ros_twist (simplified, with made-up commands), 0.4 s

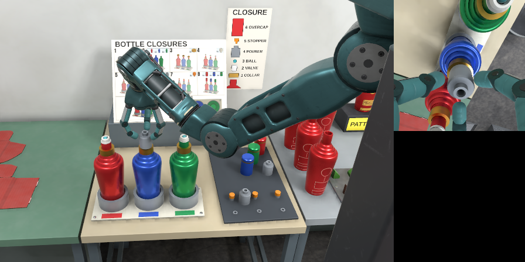R 473 349 265, 0 0 -100, -97 25 0, 41, tips 0 -29 151, 25 15 152, -25 14 152. Base. Camera -422 391 839, 82 -18 -54, -19 -98 2

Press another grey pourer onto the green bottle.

twist: {linear: {x: -0.016, y: -0.060, z: 0.070}, angular: {x: 0.00, y: 0.00, z: 0.00}}
gripper: {position: 0.044}
thumb: {thumb_x: 0.000, thumb_y: -0.002, thumb_z: 0.003}
index: {index_x: -0.002, index_y: -0.002, index_z: 0.002}
middle: {middle_x: 0.002, middle_y: -0.002, middle_z: 0.001}
cmd_vel: {linear: {x: 0.000, y: 0.000}, angular: {z: 0.000}}
